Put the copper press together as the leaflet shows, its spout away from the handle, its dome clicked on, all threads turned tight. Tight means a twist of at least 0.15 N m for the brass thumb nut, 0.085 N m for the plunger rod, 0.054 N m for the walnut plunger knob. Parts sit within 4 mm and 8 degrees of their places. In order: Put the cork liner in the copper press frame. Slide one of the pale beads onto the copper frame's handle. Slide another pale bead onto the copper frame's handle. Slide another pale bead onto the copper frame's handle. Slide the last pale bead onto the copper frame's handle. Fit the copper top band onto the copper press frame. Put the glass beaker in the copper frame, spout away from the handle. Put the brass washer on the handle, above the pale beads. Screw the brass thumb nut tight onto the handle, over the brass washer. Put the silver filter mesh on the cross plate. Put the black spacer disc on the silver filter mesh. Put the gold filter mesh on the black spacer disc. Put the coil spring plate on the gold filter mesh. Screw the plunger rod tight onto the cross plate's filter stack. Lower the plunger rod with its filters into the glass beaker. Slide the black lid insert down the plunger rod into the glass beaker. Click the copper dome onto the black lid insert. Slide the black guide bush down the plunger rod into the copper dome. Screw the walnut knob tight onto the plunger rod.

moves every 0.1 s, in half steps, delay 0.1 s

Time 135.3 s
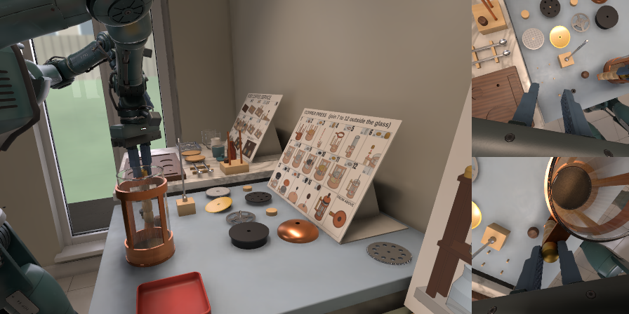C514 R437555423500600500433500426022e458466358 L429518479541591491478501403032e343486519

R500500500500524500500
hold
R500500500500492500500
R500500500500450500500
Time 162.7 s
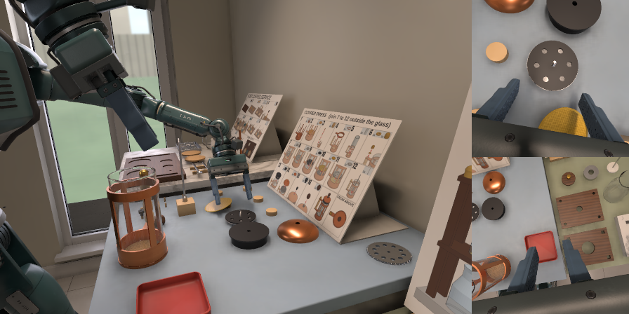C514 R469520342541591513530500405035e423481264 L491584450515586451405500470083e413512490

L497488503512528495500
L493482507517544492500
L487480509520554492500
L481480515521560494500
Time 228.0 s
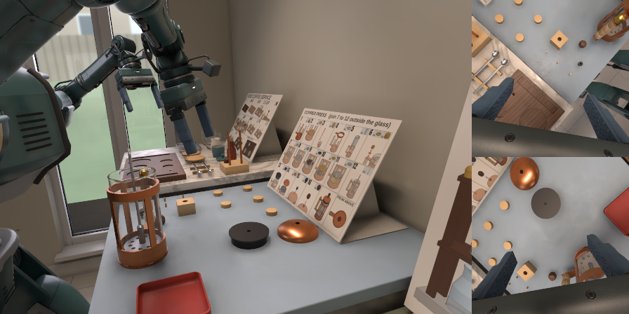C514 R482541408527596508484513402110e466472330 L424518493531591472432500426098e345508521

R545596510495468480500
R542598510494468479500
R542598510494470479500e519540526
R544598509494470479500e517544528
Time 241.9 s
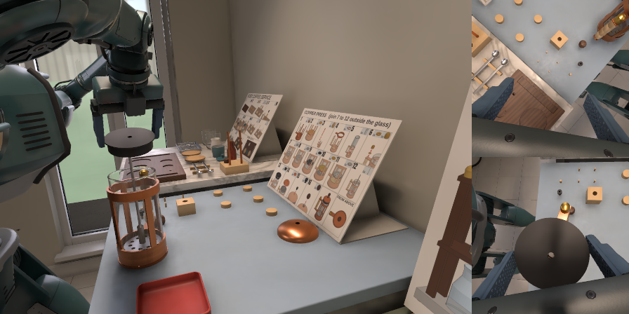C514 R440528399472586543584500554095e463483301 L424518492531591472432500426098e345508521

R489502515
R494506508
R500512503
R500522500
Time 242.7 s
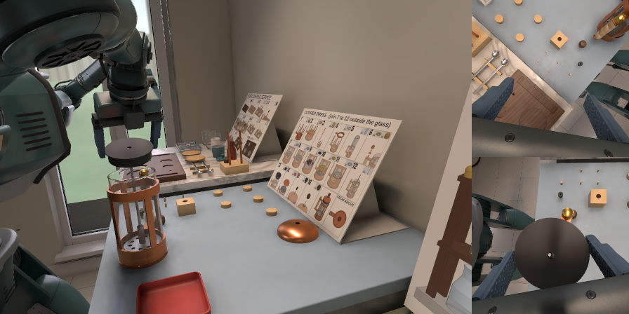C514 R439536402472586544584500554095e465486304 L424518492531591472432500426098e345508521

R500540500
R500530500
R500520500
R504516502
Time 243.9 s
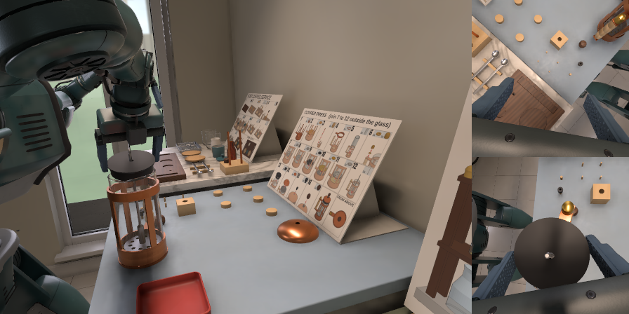C514 R439539402472586544584500554095e465486304 L424518493531591472432500426098e345508521

R500462500
R500462500
R500464500
R500466500
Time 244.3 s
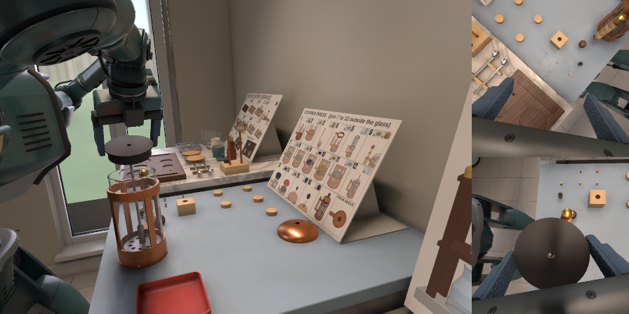C514 R439531402472586544584500554095e464483303 L424518492531591472432500426098e345508521

R501470499e493484498
R508482488
R515496475
R520502465
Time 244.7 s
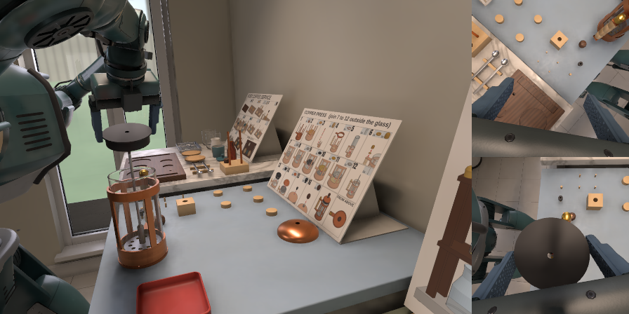C514 R440525401472586544584500554095e462482300 L424518493531591472432500426098e345508521

R521500461
R521500461
R521500464
R520500468
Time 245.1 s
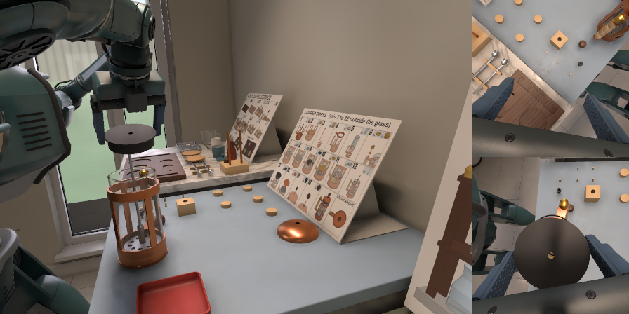C514 R445525391472585544584500554095e458487292 L424518492531591472432500426098e345508521

R517500474
R511500485
hold
hold
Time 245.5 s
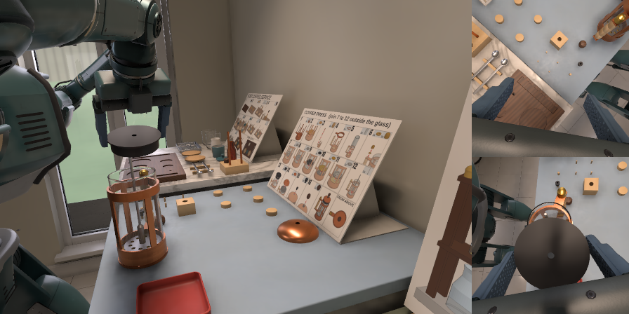C514 R447525388472585544584500554095e457489289 L424518492531591472432500426098e345508521

hold
R489504518
R477508537e517478533
R474510546
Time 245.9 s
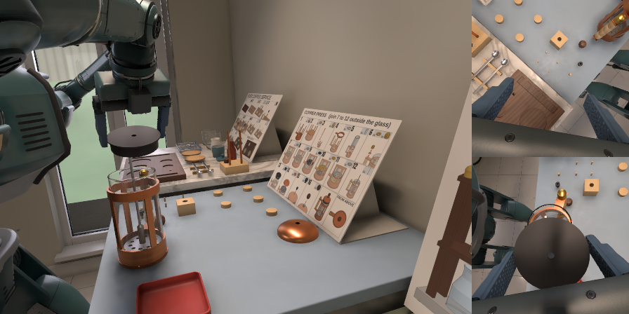C514 R445526392472586544584500554095e459487293 L424518492531591472432500426098e345508521

R475508544
R476506539
R480506535
R485504525
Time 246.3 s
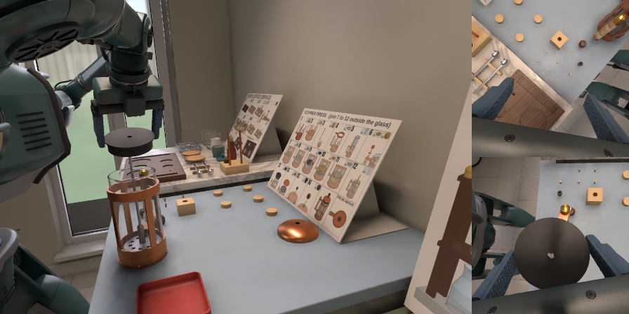C514 R440528400472586543584500554095e463483301 L424518492531591472432500426098e345508521

R491504517
R495506510
R500512503
R499522499
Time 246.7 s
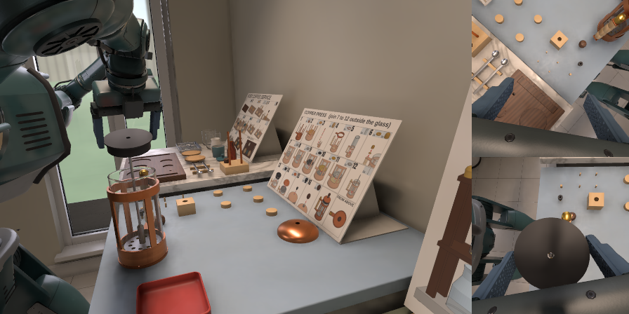C514 R439530403472586544584500554095e464483304 L424518492531591472432500426098e345508521

R499530499
R499536499
R499540499e503508500
R499540499
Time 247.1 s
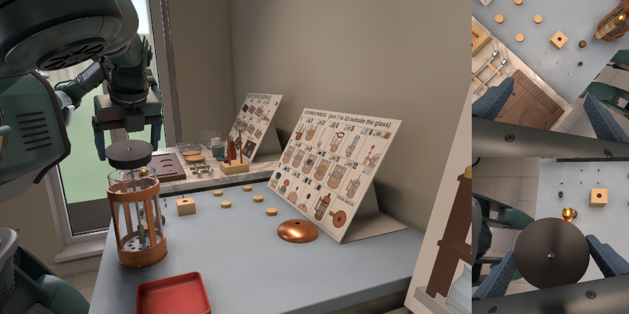C514 R438537402472586544584500554095e465485304 L424518492531591472432500426098e345508521

R499536499
R499532499
R500522500
R501514501
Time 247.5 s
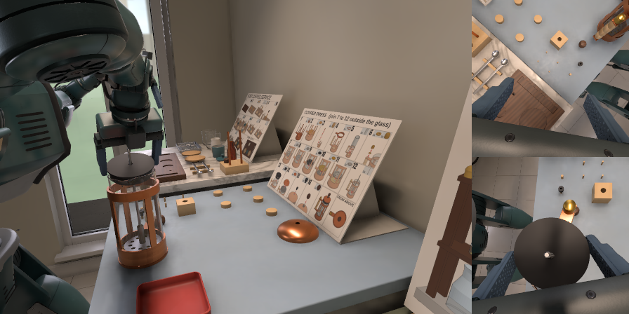C514 R438543402472585544584501554095e466488304 L424518492531591472432500426098e345508521

hold
hold
hold
R500498500
R500484500
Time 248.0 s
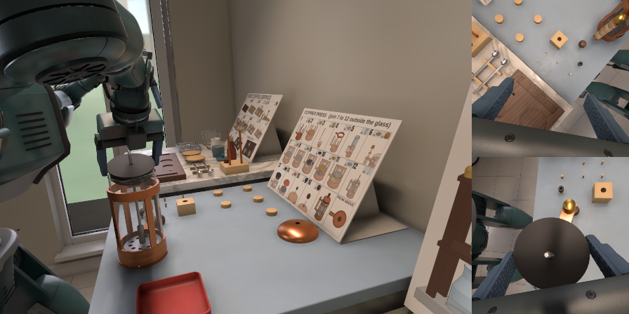C514 R438543402471585544584501554095e466488304 L424518492531591472432500426098e345508521

R500468503
R500462500
R500462500
R500462500
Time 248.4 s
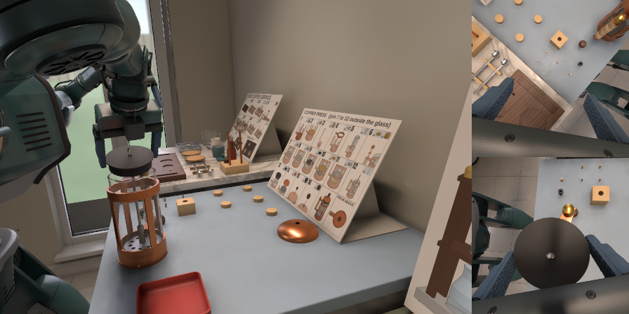C514 R438536402472586544584500554095e465485304 L424518492531591472432500426098e345508521

R500462500
R500464500
R500466500e492482500
R500472497
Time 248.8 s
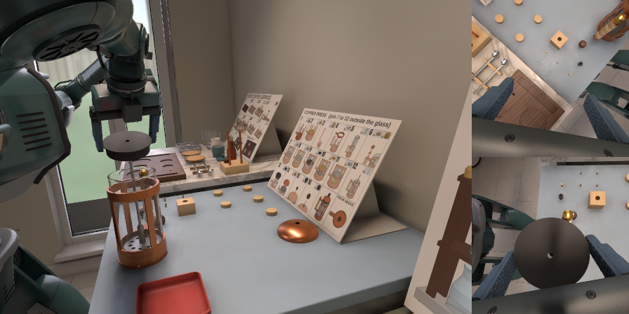C514 R438528402472586544584500554095e463482303 L424518492531591472432500426098e345508521

R508484488
R515494475
R521500467
R523500463
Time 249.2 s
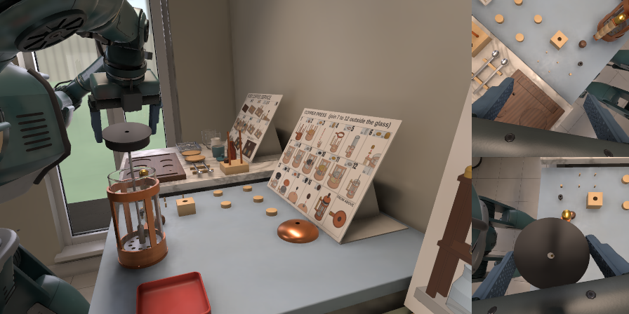C514 R441526398472585544584500554095e461484298 L424518492531591472432500426098e345508521

R524500461
R523500463
R521502467
R518502472
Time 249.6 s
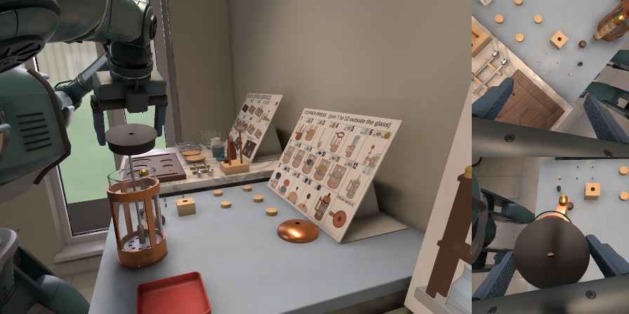C514 R446526390472585544584500554095e457488291 L424518492531591472432500426098e345508521

R511500485
hold
hold
hold
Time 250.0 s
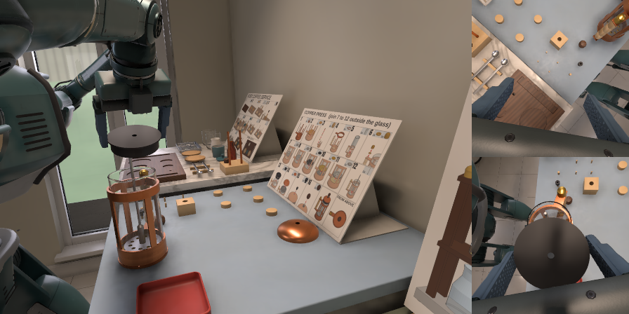C514 R447526388472585544584500554095e457489289 L424518492531591472432500426098e345508521

hold
R489504518
R477508537e517478533
R473510547
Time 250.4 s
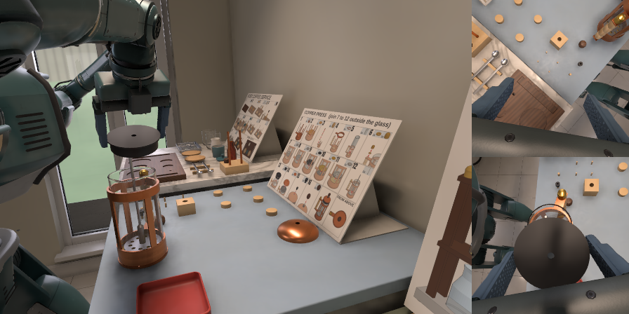C514 R444527393472586543584500554095e459487293 L424518492531591472432500426098e345508521

R473508544
R474506540
R479506536
R486504526
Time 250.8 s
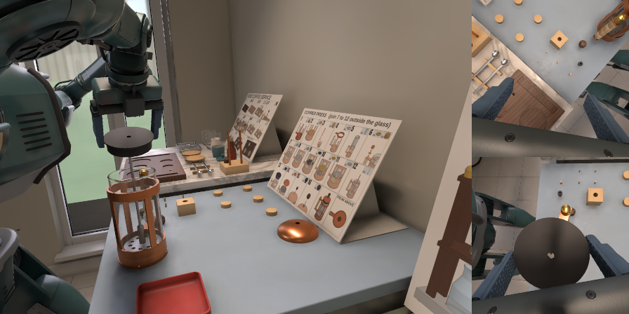C514 R439528401472586543584500554095e463483302 L424518493531591472432500426098e345508521

R491504517
R495506507
R499512501
R500522500
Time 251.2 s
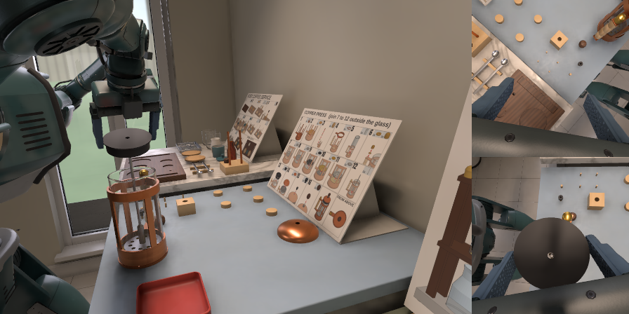C514 R438530403472586544584500554095e464483304 L424518492531591472432500426098e345508521

R500530500
R501536499
R500538497
R500538497e503510500
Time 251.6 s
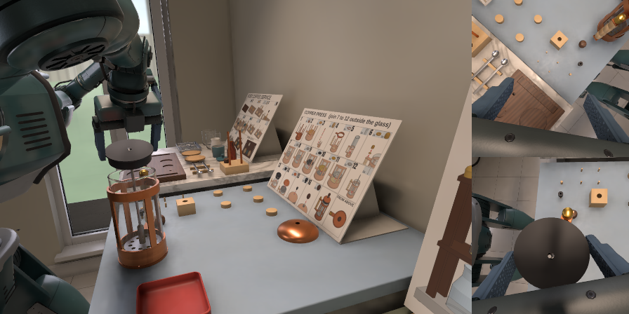C514 R438538403472586544584500554095e465486304 L424518492531591472432500426098e345508521

R499538499e503506503
R500532500
R500522500
R503512500
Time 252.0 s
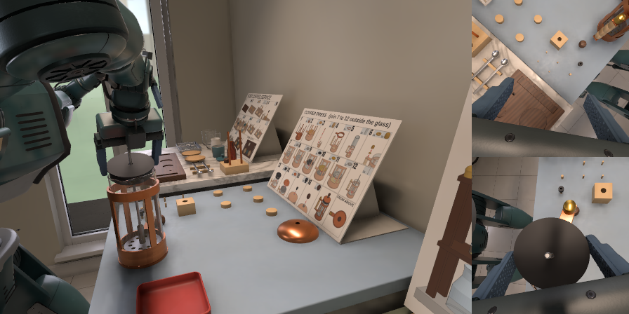C514 R438543402472585544584501554095e466487304 L424518492531591472432500426098e345508521

hold
hold
hold
R501498501
R501484501
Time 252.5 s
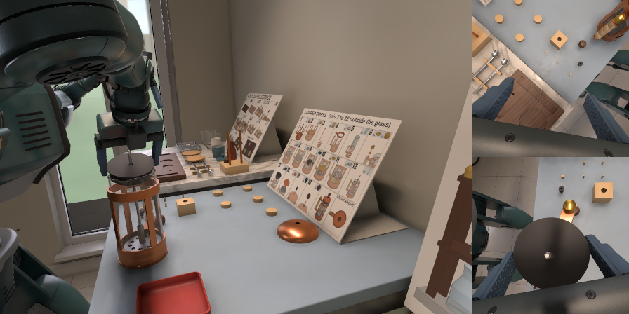C514 R438543402471585543584501554095e466488304 L424518492531591472432500426098e345508521

R501468501
R501460501
R500462500
R499464499
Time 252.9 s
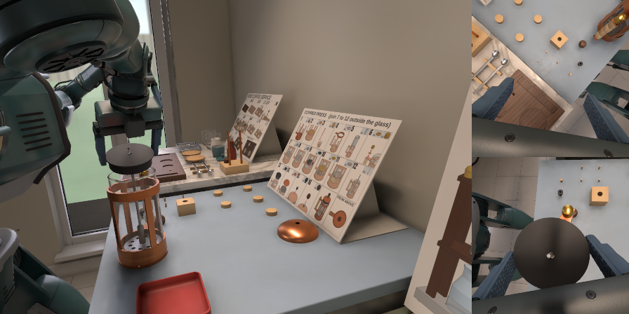C514 R438535403472586544584500554095e465485304 L424518492531591472432500426098e345508521

R499464499
R500464500
R500466500
R501470499
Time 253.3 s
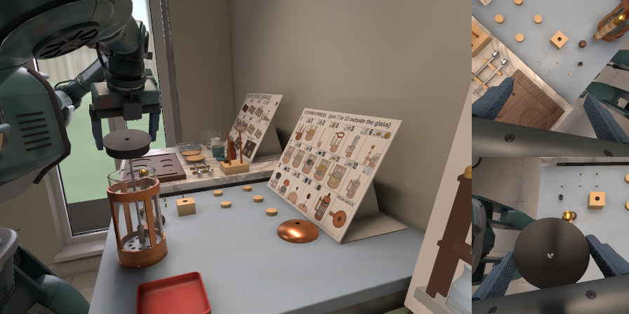C514 R438527402472586544584500554095e464482304 L424518492531591472432500426098e345508521

R508482488
R515494475e486504472
R520500465
R523500463
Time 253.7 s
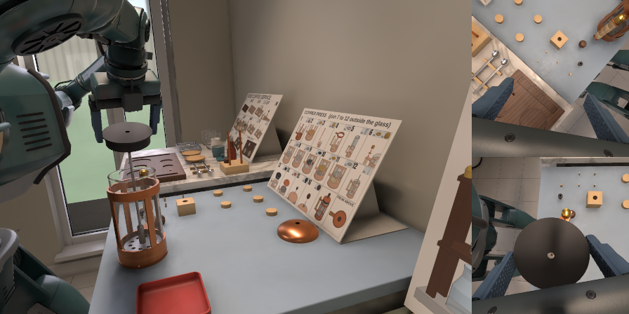C514 R441525398472585544584500554095e461483298 L424518492531591472432500426098e345508521

R524502461
R524502464
R521500467
R518500472
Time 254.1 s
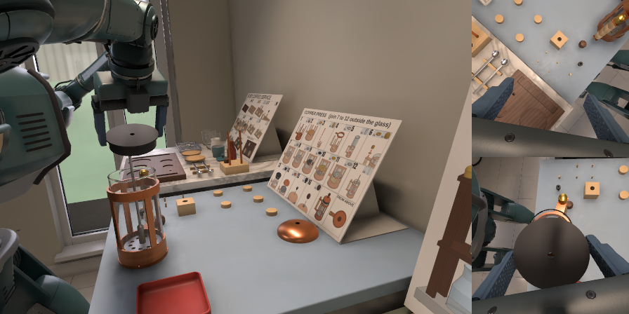C514 R446526390472585544584500554095e457488291 L424518492531591472432500426098e345508521

R511500485
hold
R500500500
hold
R497500503
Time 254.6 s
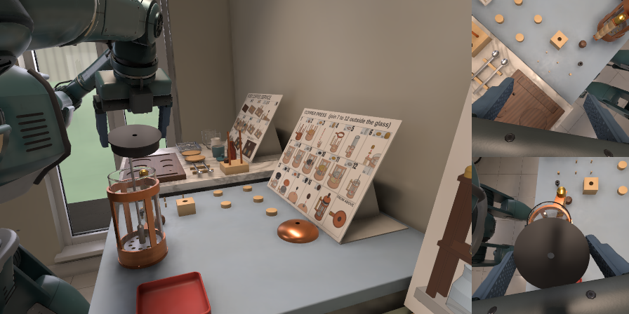C514 R447526388472586544584500554095e457489289 L424518492531591472432500426098e345508521

R488502519
R479506536
R473510544e520476539
R473514544
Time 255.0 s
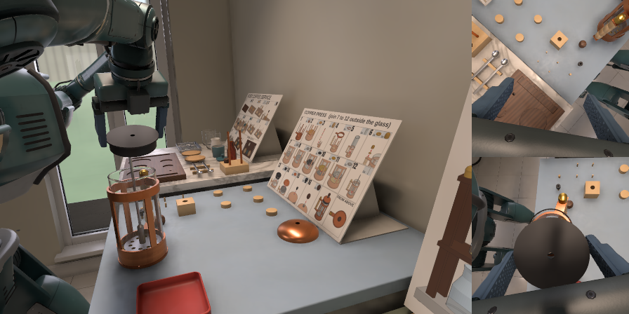C514 R444527394472586543584500554095e460486295 L424518493531591472432500426098e345508521

R476516539
R479520533
R485516525
R489512515
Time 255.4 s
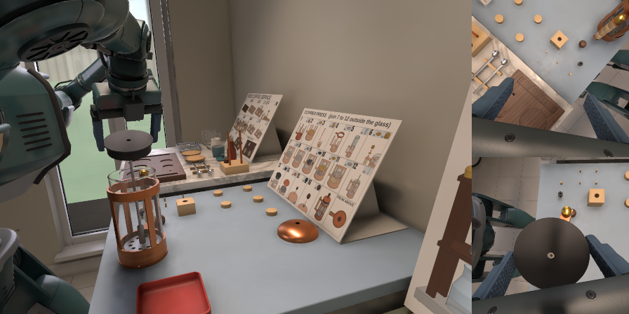C514 R439531402472586543584500554095e463483303 L424518493531591472432500426098e345508521

R495512507
R500516503
R500516500
R499516499
